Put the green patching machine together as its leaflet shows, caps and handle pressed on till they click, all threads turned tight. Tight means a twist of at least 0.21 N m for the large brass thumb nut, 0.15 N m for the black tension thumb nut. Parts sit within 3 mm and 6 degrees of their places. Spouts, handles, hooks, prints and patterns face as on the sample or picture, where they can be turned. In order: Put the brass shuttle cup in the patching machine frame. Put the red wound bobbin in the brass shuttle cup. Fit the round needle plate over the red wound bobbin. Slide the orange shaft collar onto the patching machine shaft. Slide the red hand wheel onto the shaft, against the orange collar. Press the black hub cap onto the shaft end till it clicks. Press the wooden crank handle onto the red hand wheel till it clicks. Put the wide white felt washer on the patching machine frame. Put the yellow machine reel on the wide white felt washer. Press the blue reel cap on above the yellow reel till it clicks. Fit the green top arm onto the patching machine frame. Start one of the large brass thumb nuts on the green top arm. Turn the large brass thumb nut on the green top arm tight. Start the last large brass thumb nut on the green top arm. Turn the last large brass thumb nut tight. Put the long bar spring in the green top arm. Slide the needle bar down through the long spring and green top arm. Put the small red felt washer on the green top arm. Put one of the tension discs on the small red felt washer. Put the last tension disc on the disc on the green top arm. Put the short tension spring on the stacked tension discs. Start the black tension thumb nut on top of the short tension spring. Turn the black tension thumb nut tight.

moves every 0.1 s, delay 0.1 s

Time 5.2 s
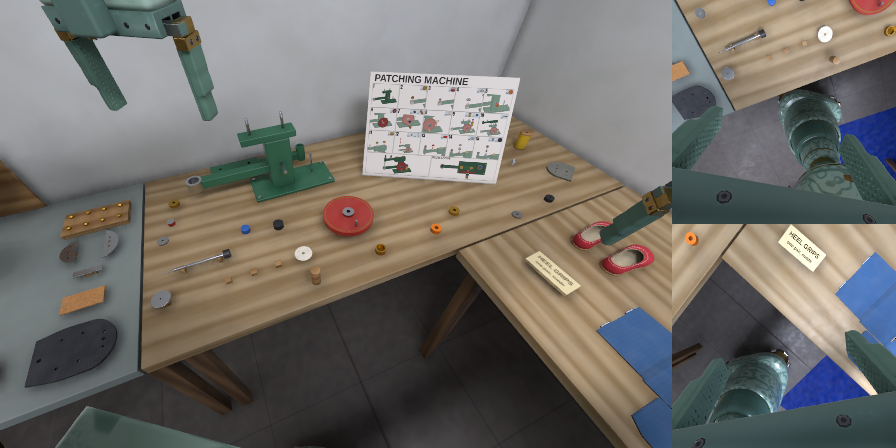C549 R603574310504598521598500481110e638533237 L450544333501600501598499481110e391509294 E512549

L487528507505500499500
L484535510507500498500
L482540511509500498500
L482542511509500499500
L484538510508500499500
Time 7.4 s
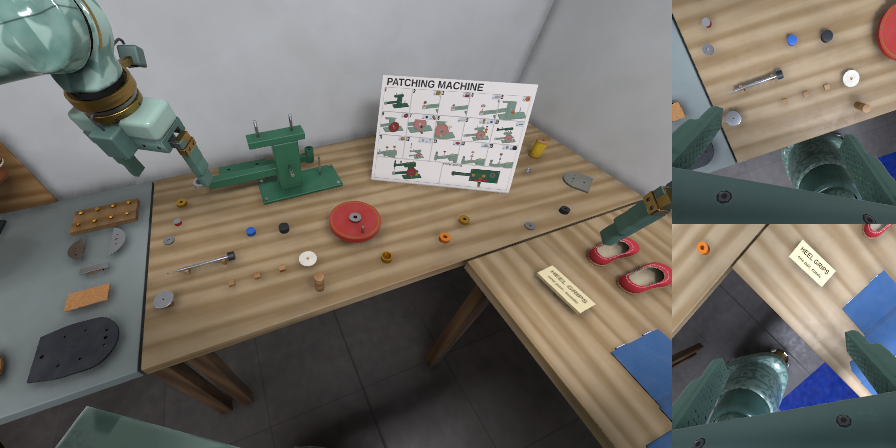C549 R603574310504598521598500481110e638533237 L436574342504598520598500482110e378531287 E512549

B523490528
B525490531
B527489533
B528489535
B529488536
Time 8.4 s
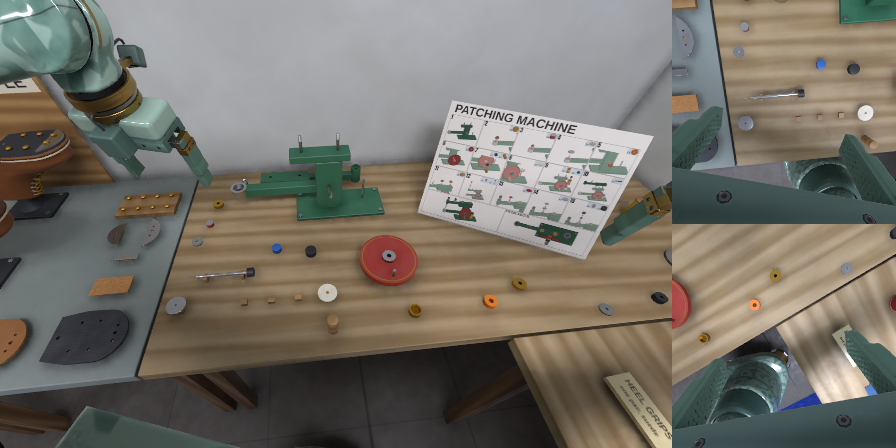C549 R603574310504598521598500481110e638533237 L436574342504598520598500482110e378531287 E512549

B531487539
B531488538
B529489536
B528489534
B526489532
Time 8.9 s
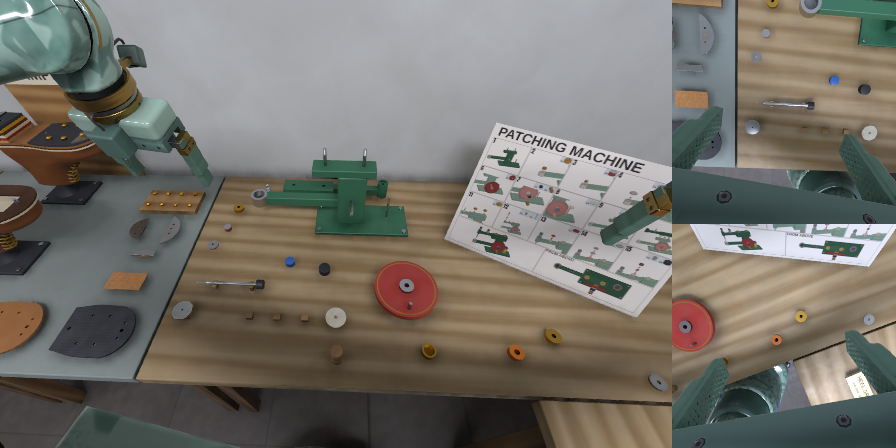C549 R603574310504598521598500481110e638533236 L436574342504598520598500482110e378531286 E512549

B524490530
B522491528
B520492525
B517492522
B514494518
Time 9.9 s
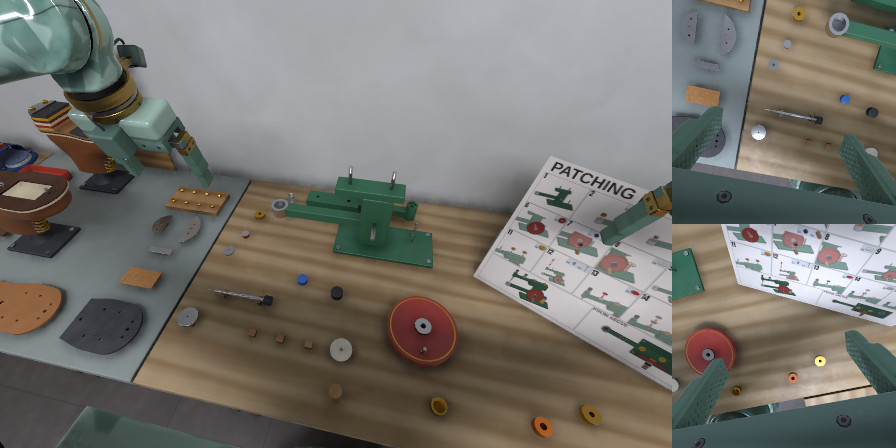C549 R603575310504598520598500481110e638533236 L436574342504598520598500482110e378531286 E512549

hold
hold
hold
hold
hold
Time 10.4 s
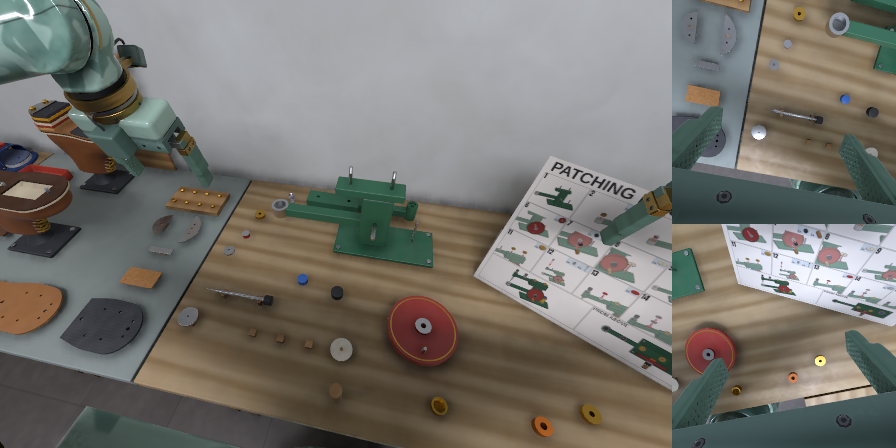C549 R603574310504598521598500481110e638533236 L436574342504598520598500482110e378531286 E512549

E498500
E482502
E452504
E418507
E394510
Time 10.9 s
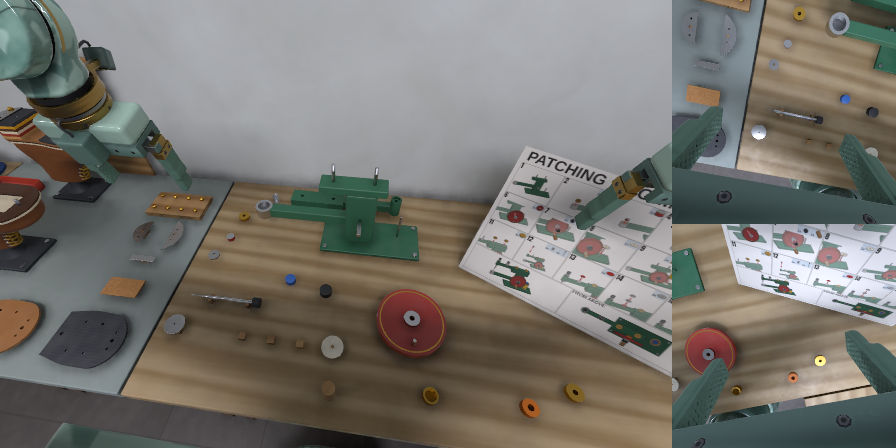C550 R590574324501598521600500496110e636533258 L420574330500598521600500497110e371530267 E503549

E385511
E398510
E427507
hold
hold
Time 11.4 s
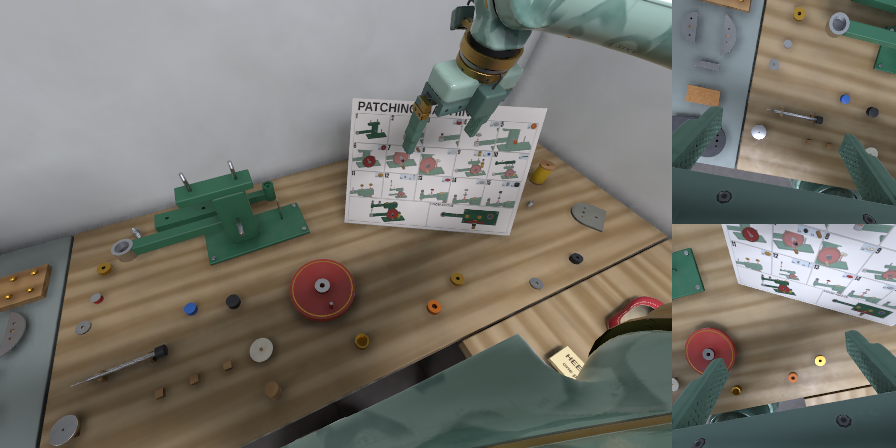C552 R538573355491598519590500543110e609532317 L384573282491598518590500544110e370530203 E475552

hold
hold
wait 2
L502500500
L510504501
L521508502500500500460
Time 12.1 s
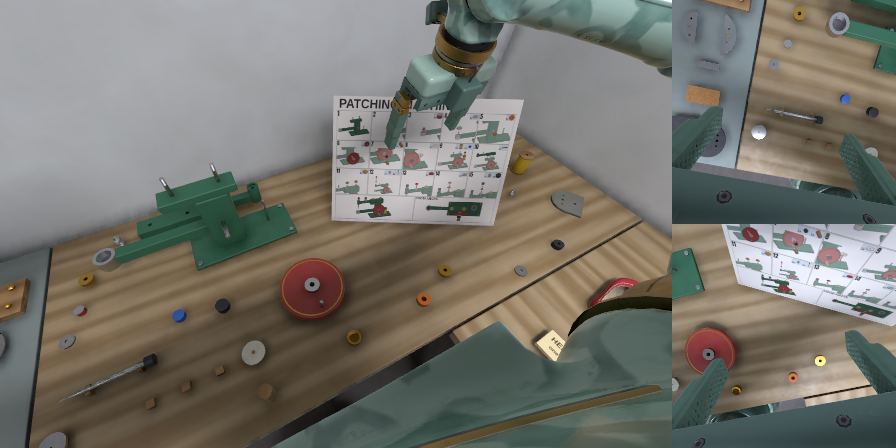C552 R535573356491598519589500545110e607532319 L384573279490598518589500545110e371530201 E474552

L534513503499500500460
L544517505499500499460
L552520506499500499478
L555522505498500499500
L557522505497500499500
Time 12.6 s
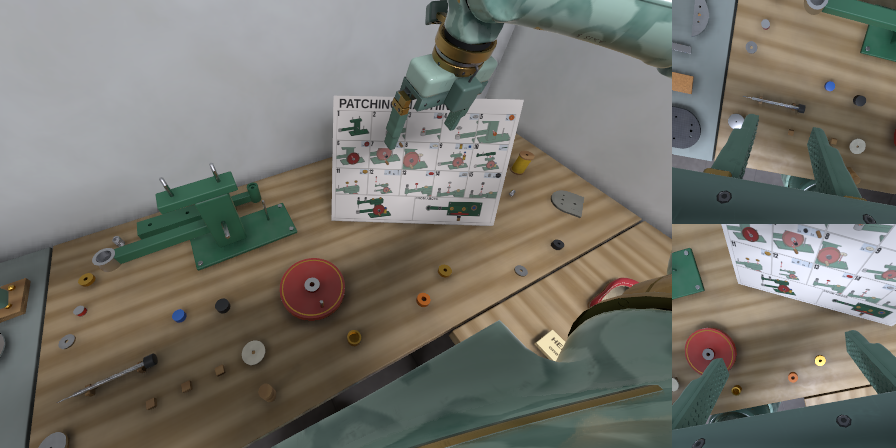C552 R535573356491598519589500545110e607532319 L405582282491598517589501546047e371529215 E474552

L557523506497500498500
L556523506498500498500
L556524506498500498500
L556524506498501498500
L556524506498500498500
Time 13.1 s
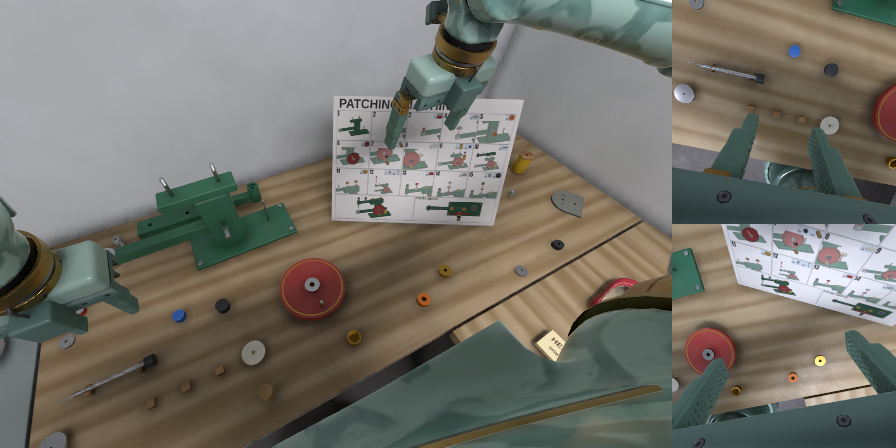C552 R535573356491598519589500545110e607532319 L435595286493599512589501546047e380529244 E474552

L557524506498500498500
L556525506498500498500
L555526506498500498500
L555526507498500498500
L554526507498500498500
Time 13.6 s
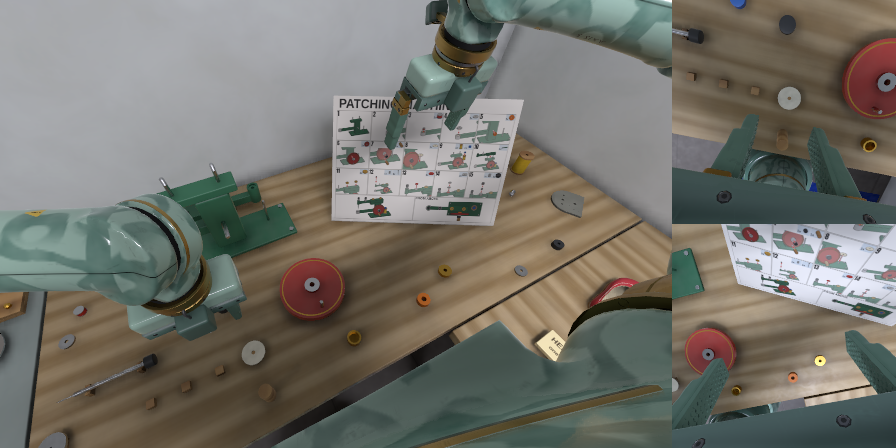C552 R535573356491598519589500545110e607532319 L464608290496600507589501546047e402536269 E474552

L554527507498500498500
L554528507498500498500e548529522
L554529506498501498500e549531517
L551530506498501498500e548530512
L549531506e547530507
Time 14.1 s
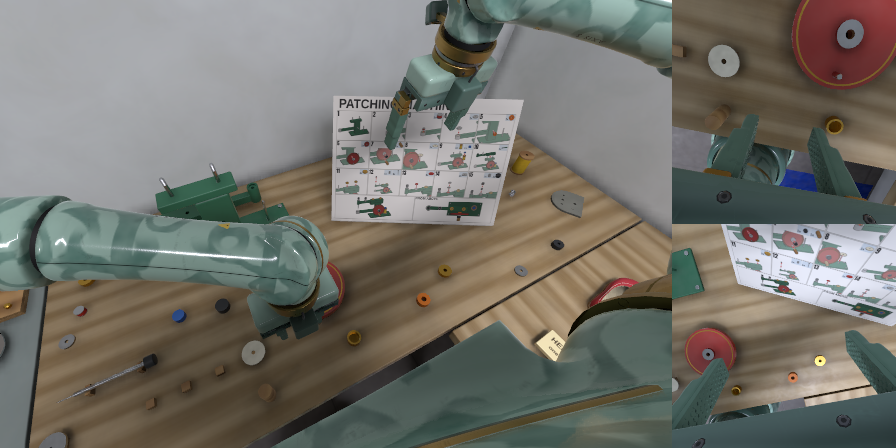C552 R535573356491598519589500545110e607532319 L493623293498600501589501545047e428550280 E474552

L541530506500500499500
L531527505500500499500
L520523503
L510518503
L504511502
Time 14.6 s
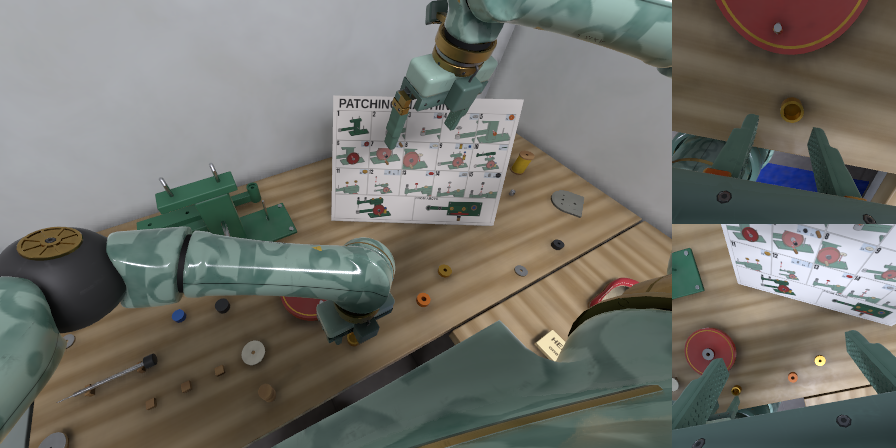C552 R535573356491598519589500545110e607532319 L510638295499600500589501545047e444562280 E474552

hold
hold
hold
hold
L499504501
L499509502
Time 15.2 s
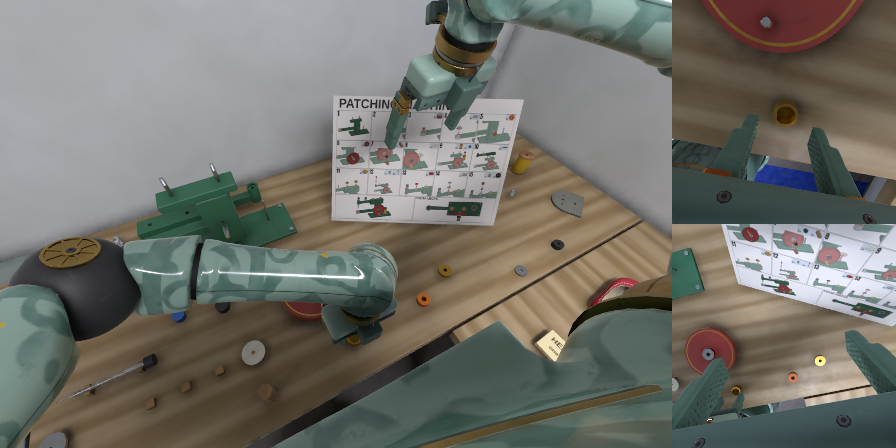C552 R535573356491598519589500545110e607532319 L510640296500600500589500545047e444563280 E474552

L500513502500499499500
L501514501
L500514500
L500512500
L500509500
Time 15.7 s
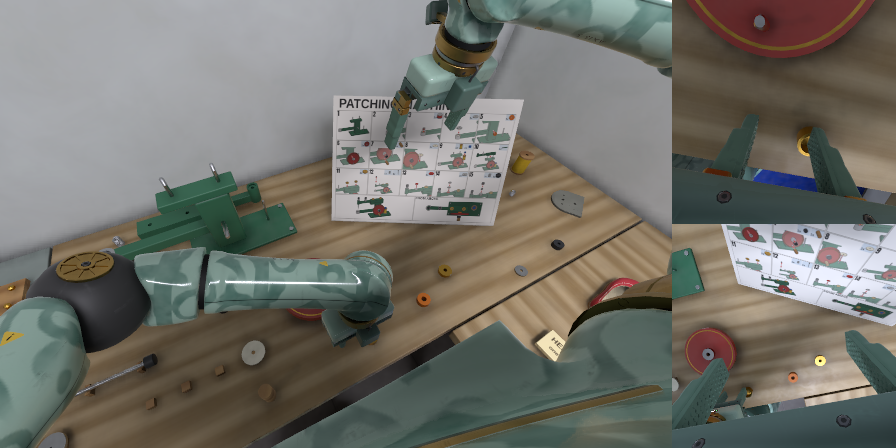C552 R535573356491598519589500545110e607532319 L510647297500600500589500546047e445568278 E474552

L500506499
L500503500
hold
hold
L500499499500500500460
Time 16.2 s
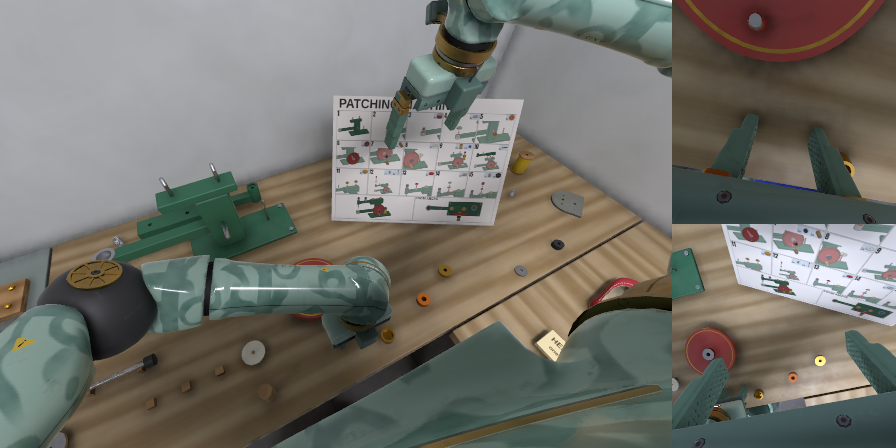C552 R535573356491598519589500545110e607532319 L510649297500600500589500546047e445569278 E474552

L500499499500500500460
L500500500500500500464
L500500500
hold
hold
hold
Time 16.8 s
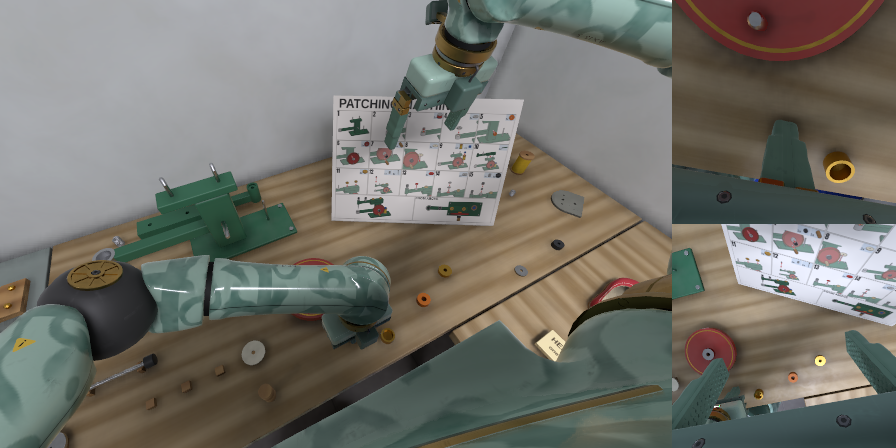C552 R535573356491598519589500545110e607532319 L510649297500600500589500546000e445569278 E474552

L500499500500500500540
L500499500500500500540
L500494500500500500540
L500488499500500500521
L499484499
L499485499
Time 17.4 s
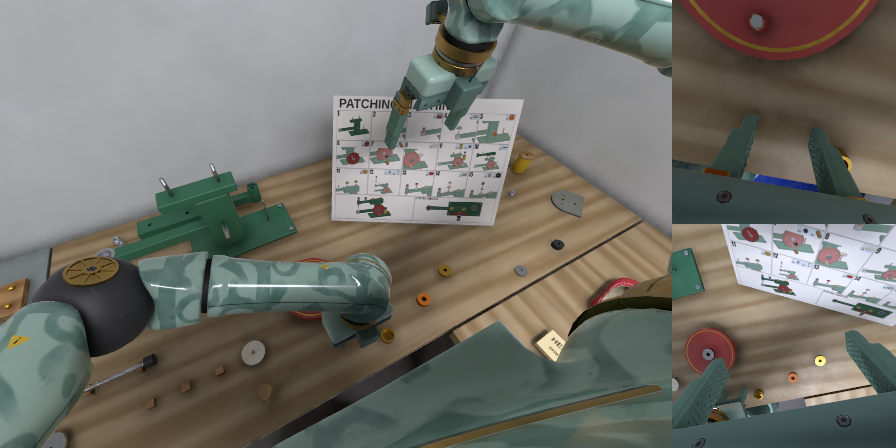C552 R535573356491598519589500545110e607532319 L510646297501600500589500546048e444566279 E474552

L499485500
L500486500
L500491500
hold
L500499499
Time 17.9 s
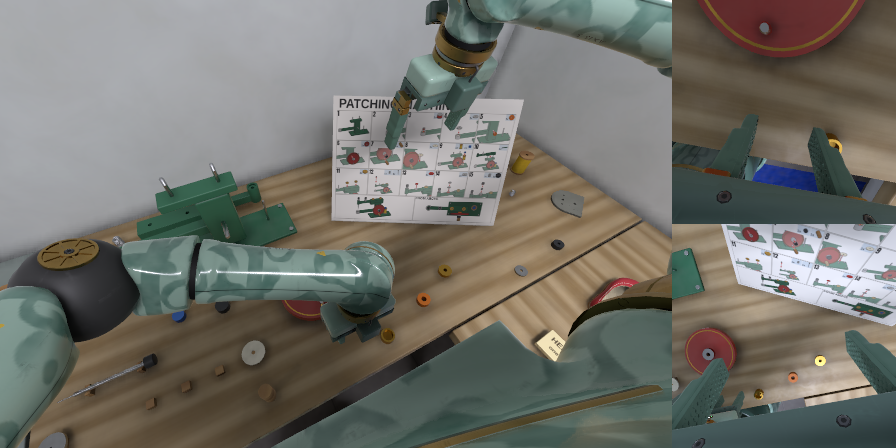C552 R535573356491598519589500545110e607532319 L510640297501600500589500546048e443563280 E474552

hold
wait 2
L504500500500503499500
L509500500501509498500
L514499500503522497500
L517499500506535496500
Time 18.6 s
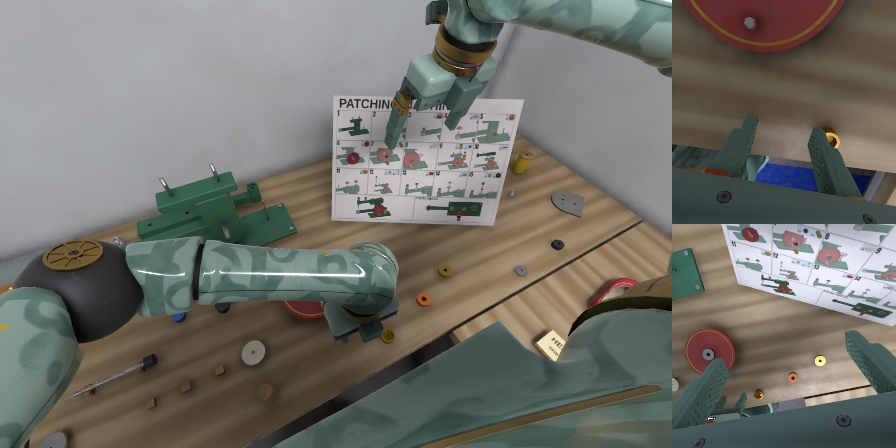C552 R535573356491598519589500545110e607532319 L514640297503600501595497532048e445564280 E474552

L519500500508542496500
L519500500509544497500
L519501501510544498500
L519503501510544498500
L516505501510540499500e503515494
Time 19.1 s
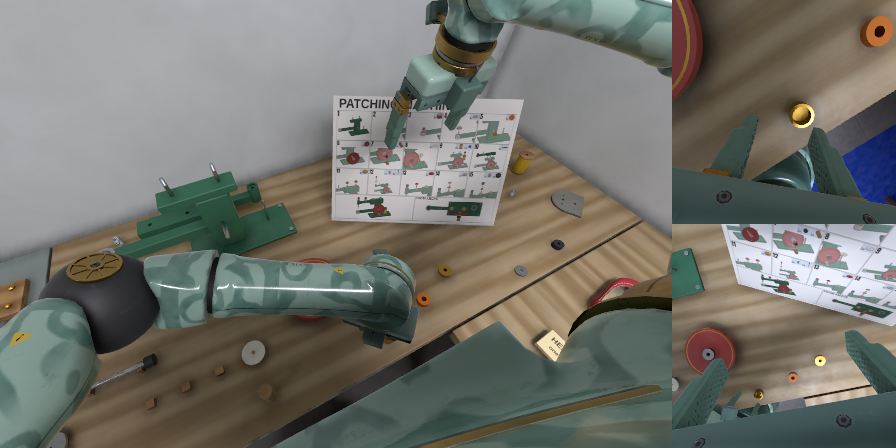C552 R535573356491598519589500545110e607532319 L523640298513598511589493454048e448568278 E474552

L513506501510533499500e502519492
L509506501507521500500e502514493
L505505501503511500500
L502503500501504500500
hold
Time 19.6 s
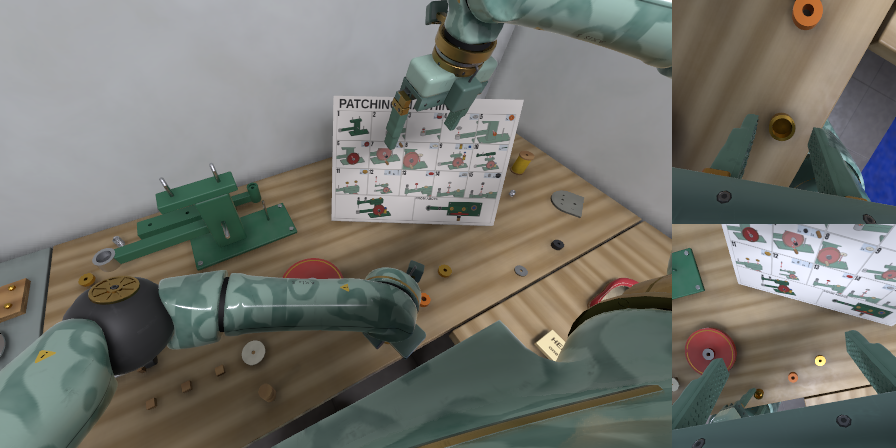C552 R535573356491598519589500545110e607532319 L528643298518597516567499426048e449574276 E474552

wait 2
L500500500
L500501500
L500505500
L500508500
L500510499501500500500
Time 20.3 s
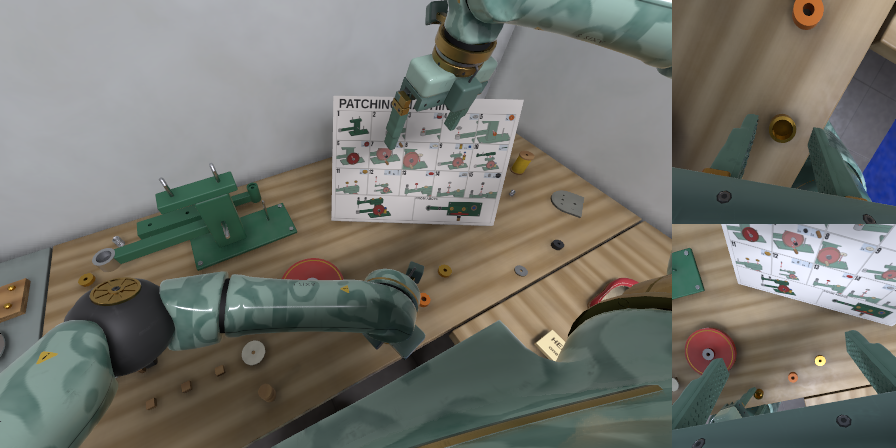C552 R535573356491598519589500545110e607532319 L528645298518597516567500426048e449575275 E474552

L500511499e501512494
L500509500e500514492
L500506500e500512493
L500503500
hold
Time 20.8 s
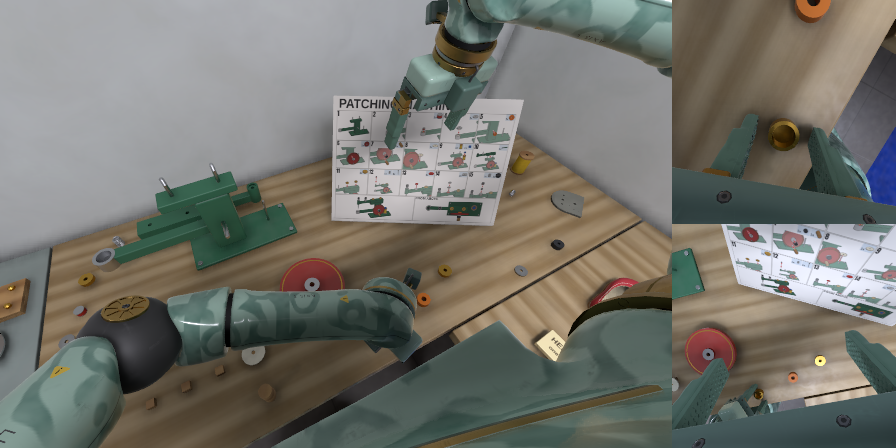C552 R535573356491598519589500545110e607532319 L528650298518597517567500426048e450580272 E474552

hold
L500499499500501500460
L500499499500501500460
L500500500500500500463
L500500500
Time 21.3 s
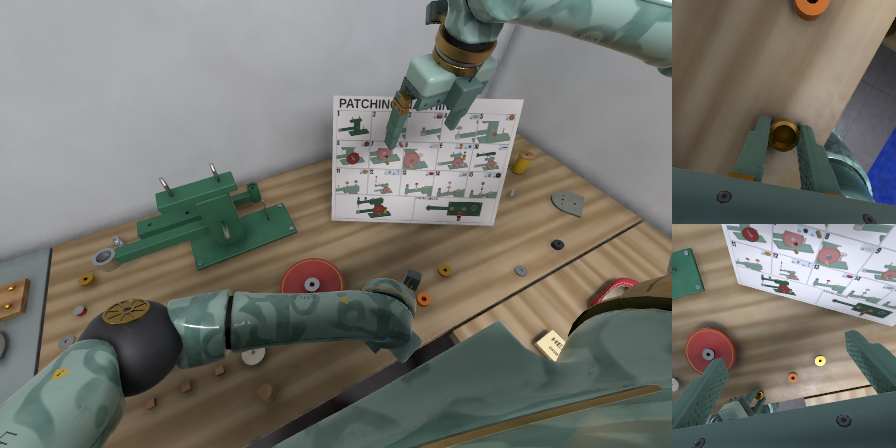C552 R535573356491598519589500545110e607532319 L528650298518597517567500426026e450580272 E474552

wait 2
L495491500
L489481500
L475475502500498500500
L462475505499497501500
L452476508499495500500
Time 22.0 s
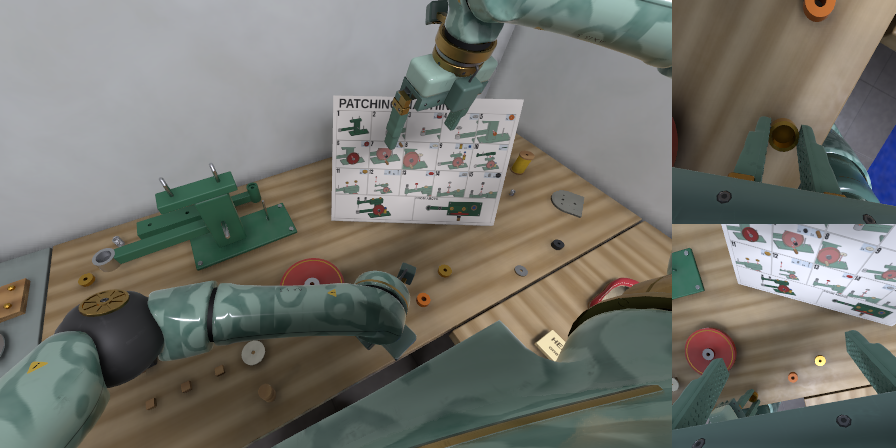C552 R535573356490598519589500545110e607532319 L520642299518597517568500427026e439575275 E474552

L446478510499492500500
L442480511499490501500
L442482512499490501500
L442484512499489501500
L441485512499489501500
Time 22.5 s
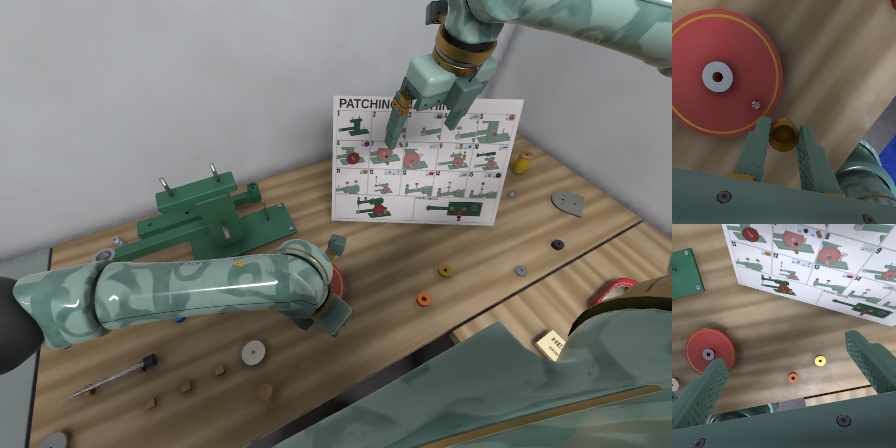C552 R535573356490598519589500545110e607532319 L491631304515597519579500438026e413565270 E474552

L441486512499489501500
L441486513499490500500
L441487513500490500500
L441489513500489501500
L442489513500489501500
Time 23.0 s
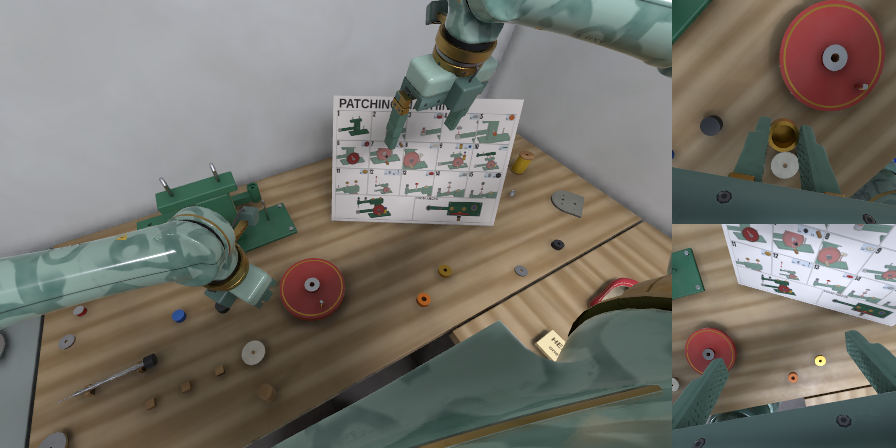C552 R535573356491598519589500545110e607532319 L460623310511597520589500454026e394558258 E474552

L441489514500489500500
L441491514500490500500
L441491514501490501500
L441492514501489501500
L442493514501489500500
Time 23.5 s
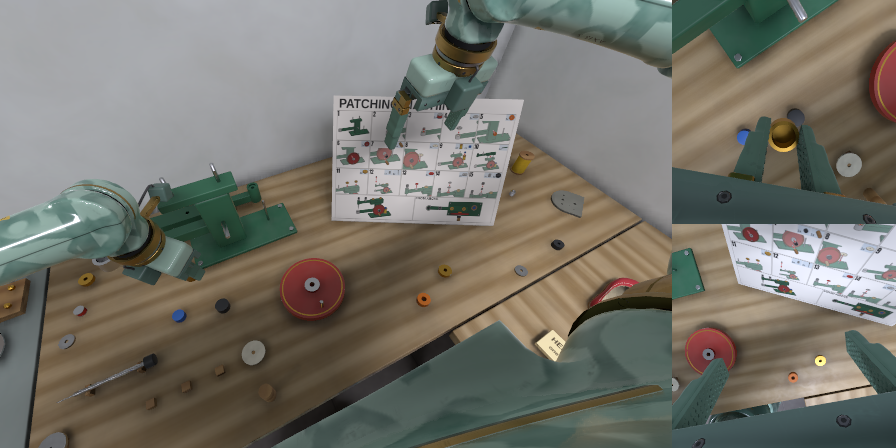C552 R535573356491598519589500545110e607532319 L429618317506597523596500472026e383553246 E474552

L441495515501490500500
L441496515501490500500
L442499515501490501500
L445501514501492501500
L452504513501494501500
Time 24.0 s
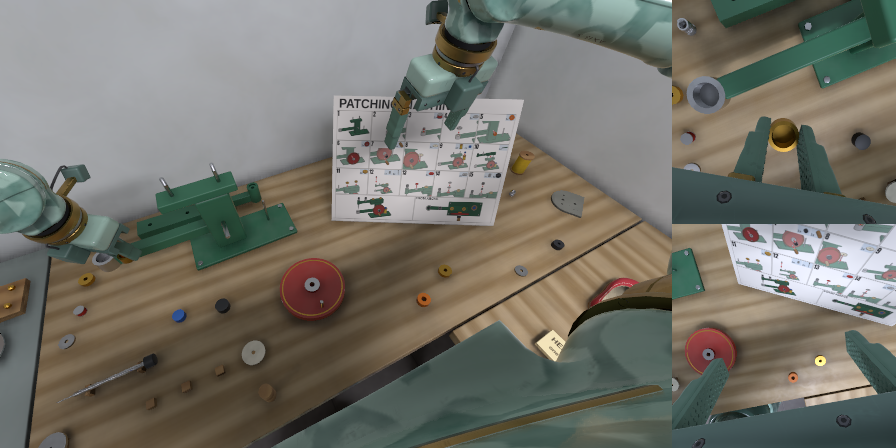C552 R535573356491598519589500545110e607532319 L397617325503597524600500490026e380552242 E474552

L462508512500496500500
L475511509
L486512506
L495508503501500501500
hold
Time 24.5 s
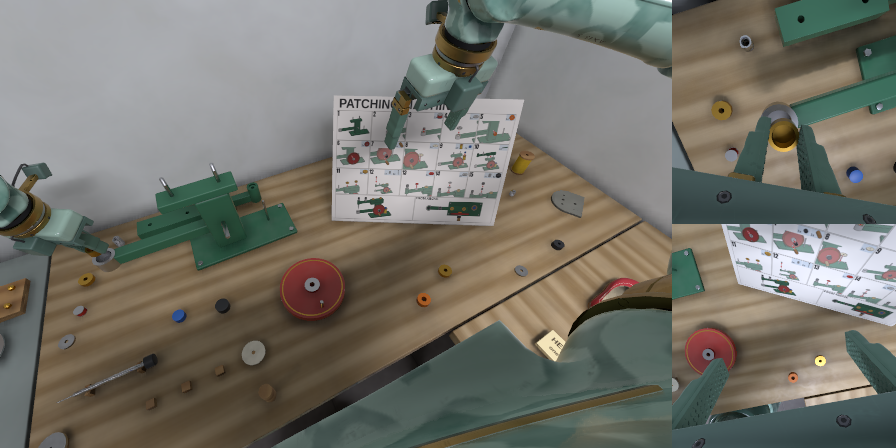C552 R535573356491598519589500545110e607532319 L382622329502597524600499495026e383555245 E474552

hold
hold
L500500500
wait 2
L500502499
L500504499
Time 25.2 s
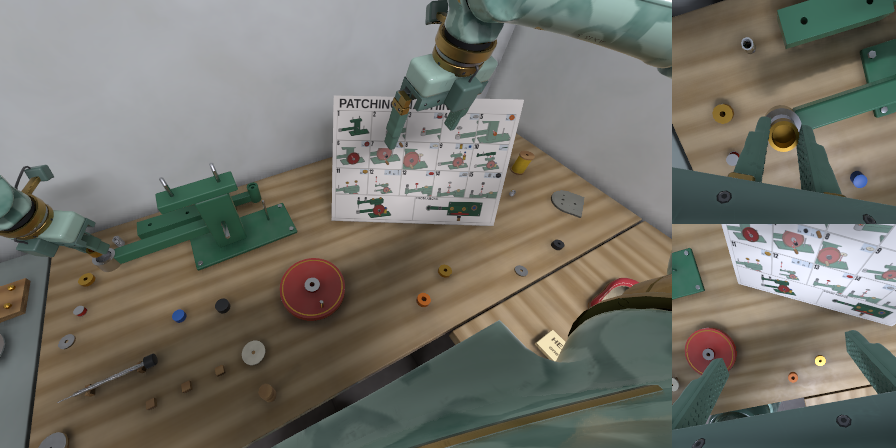C552 R535573356491598519589500545110e607532319 L382622330501597525600500495026e383556245 E474552

L500505499
L500505499
L500505499
L500505499
L501505500
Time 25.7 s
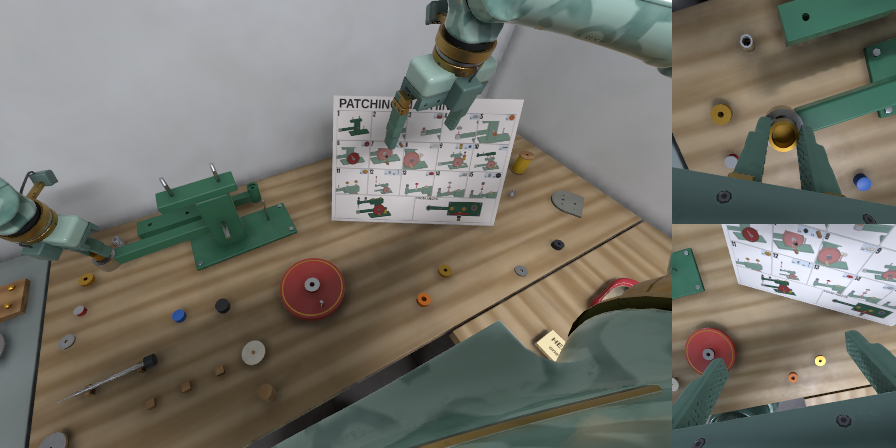C552 R535573356491598519589500545110e607532319 L382625329501597525600500495026e383557245 E474552

L501505500
L501505500
L500503499500500500511
L500502499
hold
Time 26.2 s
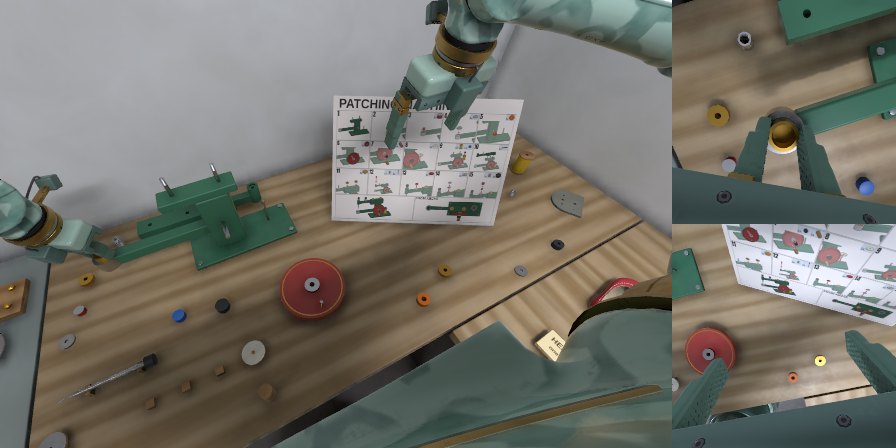C552 R535573356491598519589500545110e607532319 L382627329501597525600500495036e384558245 E474552

hold
hold
hold
L500491498
L499482495499499500500
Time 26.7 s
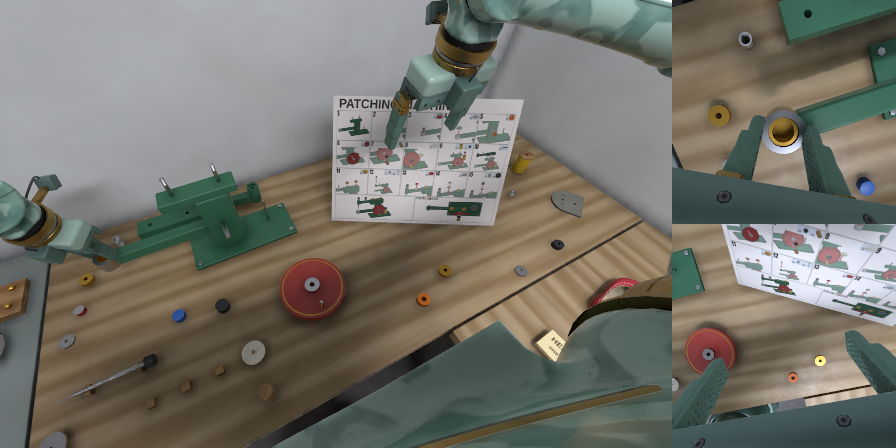C552 R535573356491598519589500545110e607532319 L382626329501597525600500495037e383558245 E474552

L491484487498495499500
L483498476495489498503
L475516467490480497500
L472530463487474496500
L474537467487473497500
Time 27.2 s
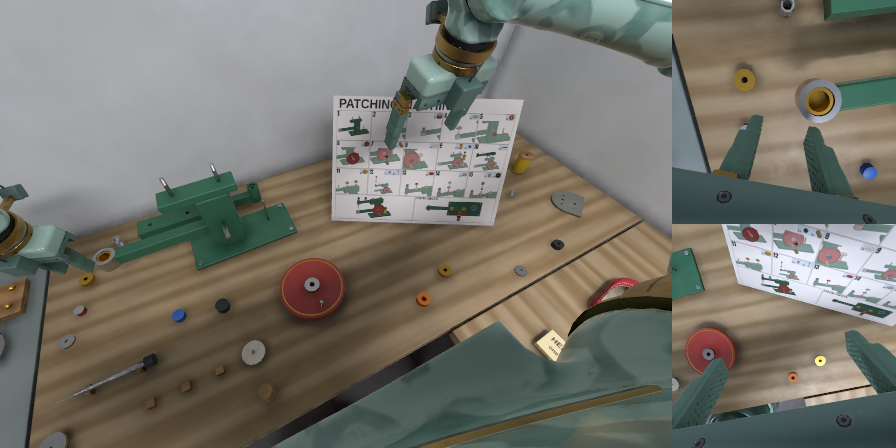C552 R535573356491598519589500545110e607532319 L373629316501599513597496522040e380557240 E474552

L480536475489477499500
L488530485493485500500
L494522492496492501500
L498512496
L500504499500499500500
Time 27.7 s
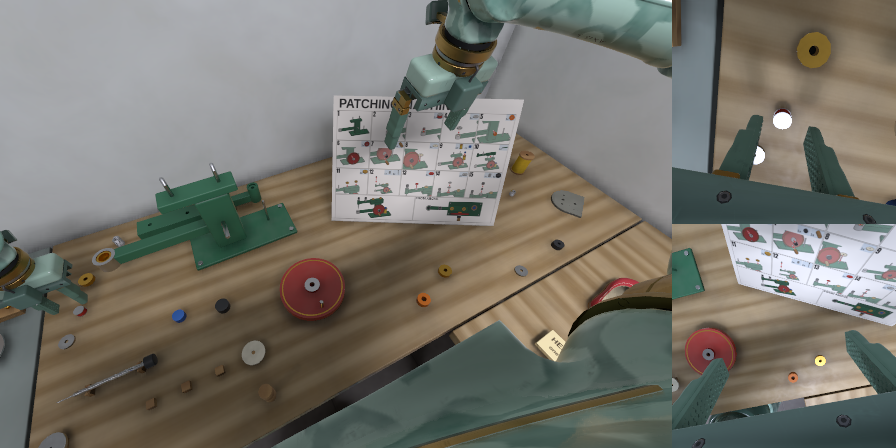C552 R535573356491598519589500545110e607532319 L367643308501600501589499546040e384563243 E474552

hold
hold
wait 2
L500504499
L499509499
L500512499
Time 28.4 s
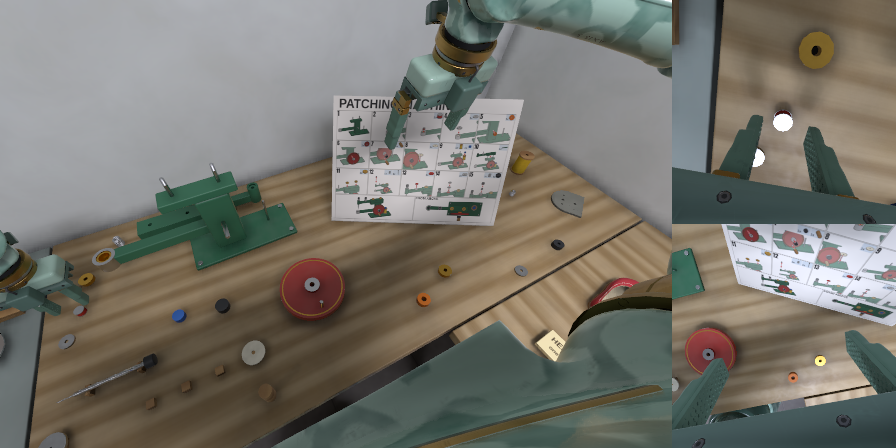C552 R535573356491598519589500545110e607532319 L366645308501600501589499546040e384564243 E474552

L500511500500500501500
L500509500
L500506500
L500503500
hold
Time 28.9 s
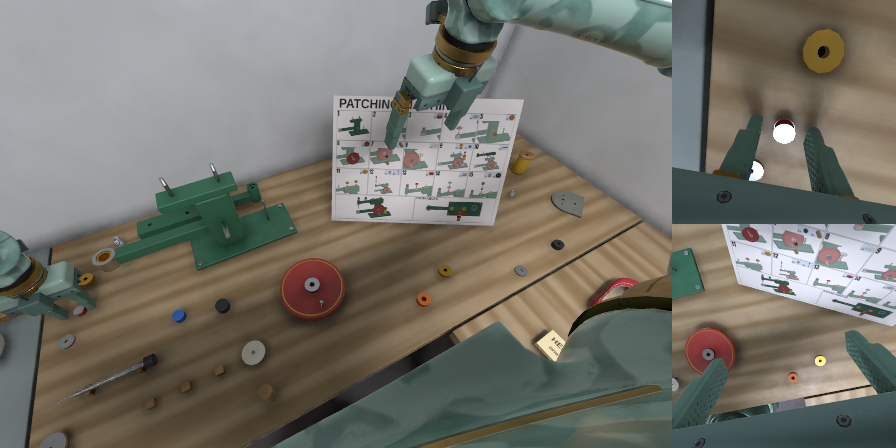C552 R535573356491598519589500545110e607532319 L366649308500600501589500546040e386566244 E474552

hold
L500499500500500500460
hold
hold
hold
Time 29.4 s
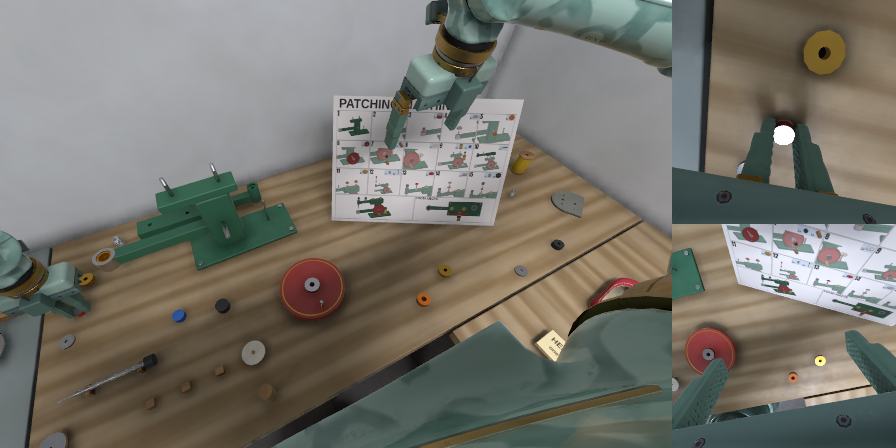C552 R535573356491598519589500545110e607532319 L366650308500600501589500546018e386566245 E474552

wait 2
L501488499e494490497
L502475501
L507461509
L515455518
L521454527
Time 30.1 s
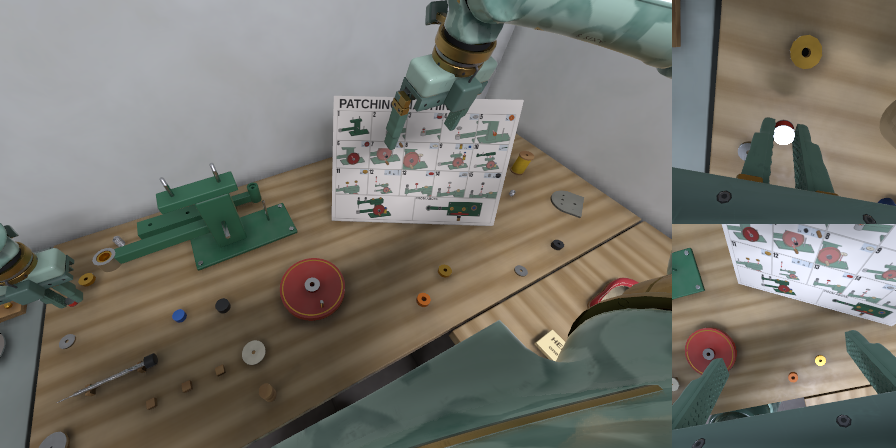C552 R535573356491598519589500545110e607532319 L369635312500600501589500546018e383559244 E474552

L525458532
L526468532
L523480529
L516496521
L509507512
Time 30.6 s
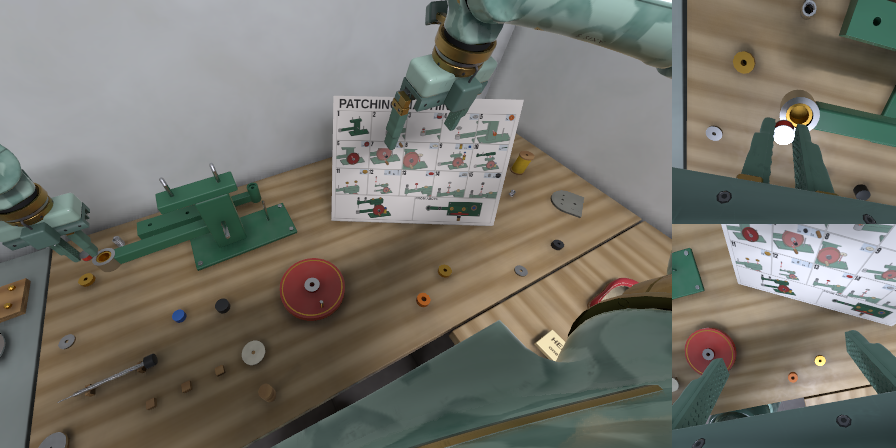C552 R535573356491598519589500545110e607532319 L381622327500600500589500546018e391553257 E474552

L504508505
hold
hold
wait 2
L500500499
L500502499
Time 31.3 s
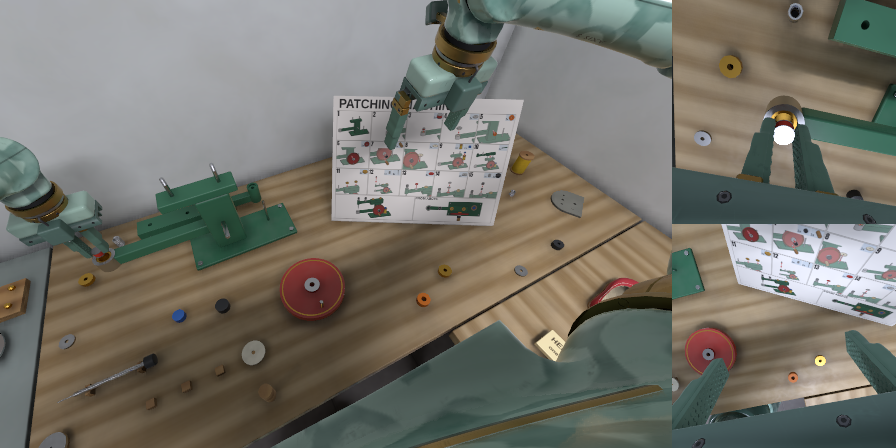C552 R535573356491598519589500545110e607532319 L382624329500600501589499546018e393554259 E474552

L500503499501500499500
L500504499
L500505499
L500505500
L501505500
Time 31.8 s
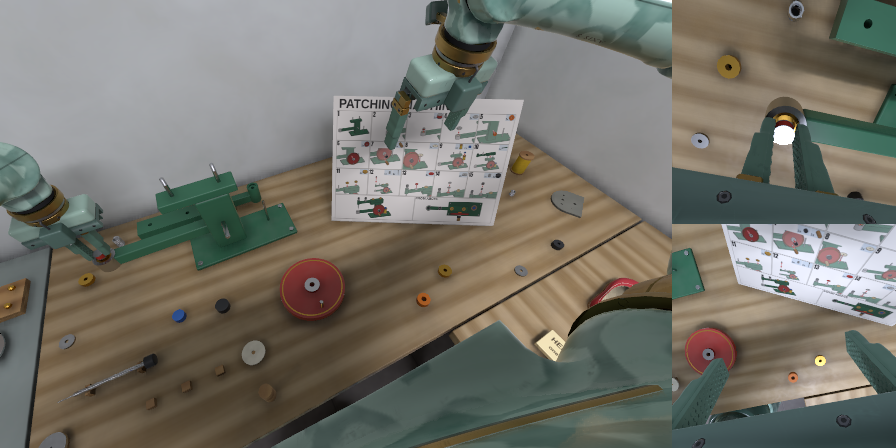C552 R535573356491598519589500545110e607532319 L382626329501600501589498546018e393556258 E474552

L501505500
L500505499
hold
L500500500
hold
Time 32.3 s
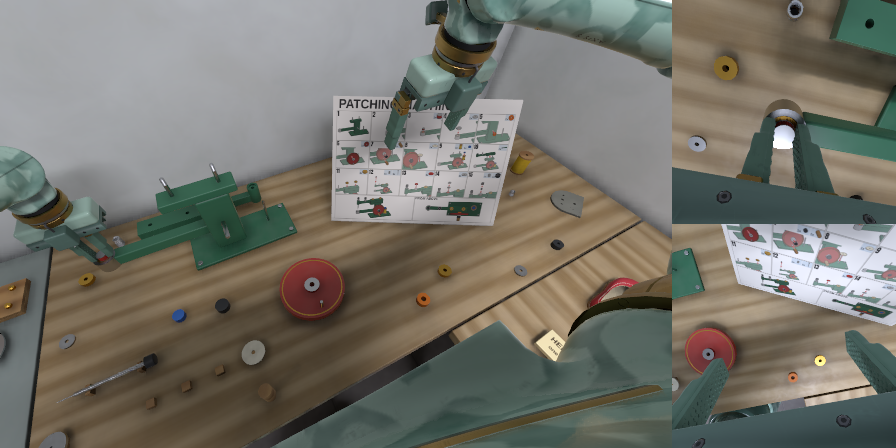C552 R535573356491598519589500545110e607532319 L382627329501600502589498546018e393556259 E474552

hold
hold
hold
hold
L501500499
L502500497
